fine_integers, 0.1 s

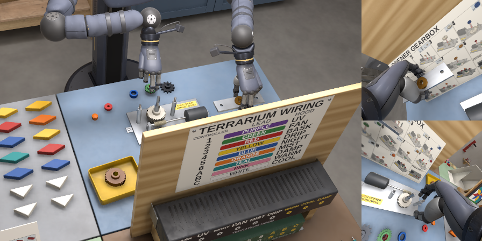R 551 -113 170, 1 0 -100, 95 -30 1, 41, tips 15 19 125, 24 75 126, 6 75 126, -10 40 66, -21 39 59. L 769 102 222, 2 0 -100, -100 7 -2, 39, tips 14 -19 124, 23 -72 126, 7 -73 125, -10 -43 56, -22 -42 51. Camera 1674 -745 1571, -52 36 -78, 43 89 13
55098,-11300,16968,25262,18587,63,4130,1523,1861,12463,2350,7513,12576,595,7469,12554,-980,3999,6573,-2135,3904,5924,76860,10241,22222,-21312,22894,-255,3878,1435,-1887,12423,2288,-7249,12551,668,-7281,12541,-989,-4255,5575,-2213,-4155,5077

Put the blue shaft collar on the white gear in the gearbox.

50387,-12332,14849,24654,19501,-22,4137,1533,1803,12473,2368,7502,12591,591,7485,12559,-989,4013,6581,-2134,3903,5976,76811,10218,22315,-21307,22883,-256,2410,1545,-3889,12018,2268,-6212,12350,662,-6451,12330,-998,-4272,5561,-2182,-4155,5068
